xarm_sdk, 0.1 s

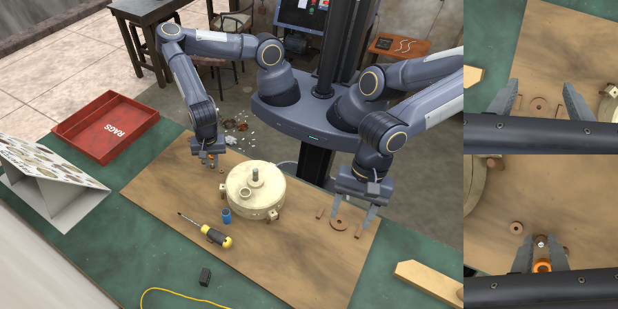R 446 -195 896, 0 0 -100, 59 -81 0, 20. L 499 273 1045, 31 5 -95, 17 -99 0, 62. Base. Camera 917 270 1673, -52 -41 -75, -56 83 -7
right.set_servo_cartesian([446.3, -194.7, 895.9, 180.0, -0.1, 35.9])
right.set_gripper_position(153)
left.set_servo_cartesian([498.8, 273.0, 1045.4, 179.8, -18.6, 9.8])
left.set_gripper_position(476)
base.move(0.0, 0.0, 0.0)

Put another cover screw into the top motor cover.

right.set_servo_cartesian([446.4, -194.7, 896.2, 180.0, -0.1, 35.9])
right.set_gripper_position(0)
